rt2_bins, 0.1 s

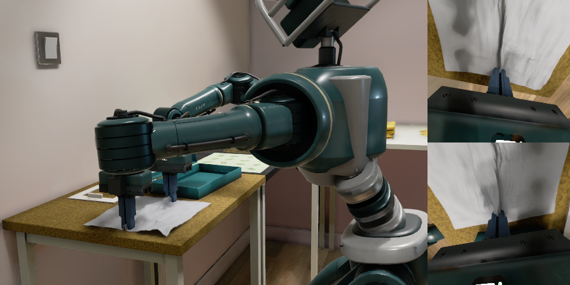R 422 68 14, -1 1 -100, 99 13 -1, 2. L 396 276 14, 0 0 -100, -99 -12 0, 2. Base. Camera -262 1042 363, 48 -86 -17, -87 -49 -3

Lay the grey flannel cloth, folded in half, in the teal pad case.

0 128 128 132 128 128 128 252 128 128 132 128 128 128 254 128 128 128
